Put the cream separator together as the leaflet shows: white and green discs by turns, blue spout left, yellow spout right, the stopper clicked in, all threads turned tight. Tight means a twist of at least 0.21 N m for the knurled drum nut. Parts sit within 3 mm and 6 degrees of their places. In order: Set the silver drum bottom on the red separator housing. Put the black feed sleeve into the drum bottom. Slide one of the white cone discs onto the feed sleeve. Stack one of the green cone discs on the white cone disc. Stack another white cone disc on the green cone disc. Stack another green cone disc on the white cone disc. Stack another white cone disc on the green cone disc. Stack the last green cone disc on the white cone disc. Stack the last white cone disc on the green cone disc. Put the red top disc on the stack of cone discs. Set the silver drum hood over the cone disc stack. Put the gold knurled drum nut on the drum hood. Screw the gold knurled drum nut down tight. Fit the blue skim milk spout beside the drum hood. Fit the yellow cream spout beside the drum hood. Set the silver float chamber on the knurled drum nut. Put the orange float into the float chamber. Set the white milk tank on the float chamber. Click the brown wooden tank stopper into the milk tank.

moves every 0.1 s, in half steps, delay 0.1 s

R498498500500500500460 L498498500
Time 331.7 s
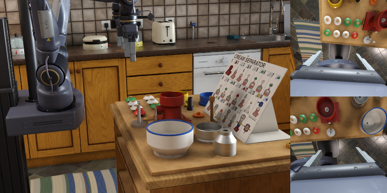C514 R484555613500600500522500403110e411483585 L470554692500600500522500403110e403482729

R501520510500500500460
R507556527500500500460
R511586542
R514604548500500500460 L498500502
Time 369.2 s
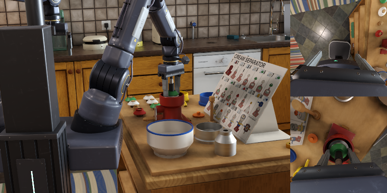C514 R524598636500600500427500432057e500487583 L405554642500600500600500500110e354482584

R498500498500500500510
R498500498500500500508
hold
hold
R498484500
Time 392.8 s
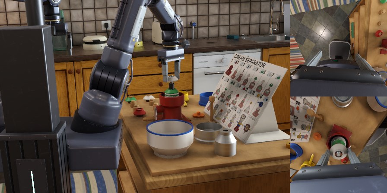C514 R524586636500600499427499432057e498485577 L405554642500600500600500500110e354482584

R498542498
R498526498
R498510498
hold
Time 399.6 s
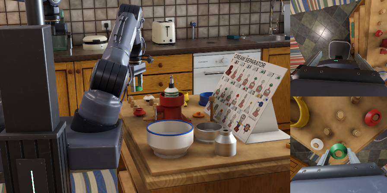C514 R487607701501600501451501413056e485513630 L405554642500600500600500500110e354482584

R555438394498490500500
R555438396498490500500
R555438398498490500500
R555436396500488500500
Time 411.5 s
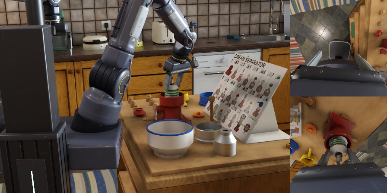C514 R524591637477594525427500432057e501485574 L405554642500600500600500500110e354482584

R498498498500500500510
R498498498500500500508
hold
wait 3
R498486498
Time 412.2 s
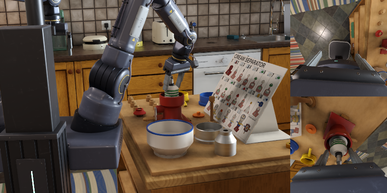C514 R524591637477594525427500432065e501485574 L405554642500600500600500500110e354482584

R498466498
R481466510498498498504
R454488533495492495500
R429516550489488491500
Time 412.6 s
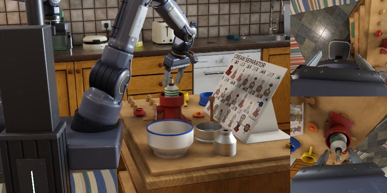C514 R521586638478595524428500431065e500485572 L405554642500600500600500500110e354482585

R420534557486486486500
R418546558484484482500
R418552558484482480500
R427560553486482480500
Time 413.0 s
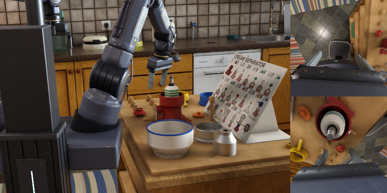C514 R504595651487599511436500423069e498487588 L405554642500600500600500500110e354482585

R434570548488482482500
R445574542490486485500
R462568528493490489500
R478550513
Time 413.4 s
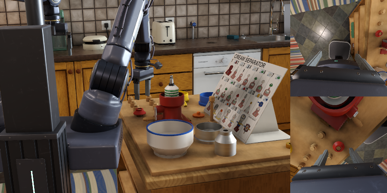C514 R492608660497600501445500417069e492493605 L405554642500600500600500500110e354482584

R492522503500498498500
hold
hold
hold
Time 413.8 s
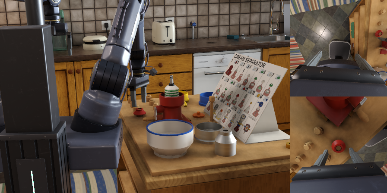C514 R489615662500600500447500415069e489496611 L405554642500600500600500500110e354482584

R500526500
R500552500
R500554498
R500538498e509524523
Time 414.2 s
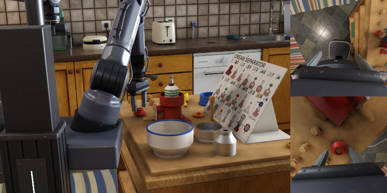C514 R489623662500600500447500415069e489500617 L405554642500600500600500500110e354482584

R498518498e509514511
R500504498e504504502
Re500500502
R498498498500500500483
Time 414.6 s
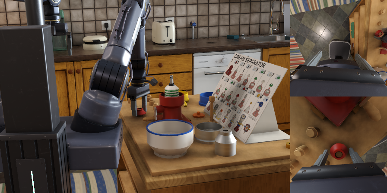C514 R489626662500600500447500415069e490502618 L405554642500600500600500500110e354482584

hold
hold
hold
hold
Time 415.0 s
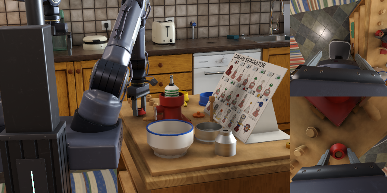C514 R489626662500600500447500415056e490502618 L405554642500600500600500500110e354481584

hold
R500498498500500500495
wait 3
R498476498
R500450496
R511426489502496500500
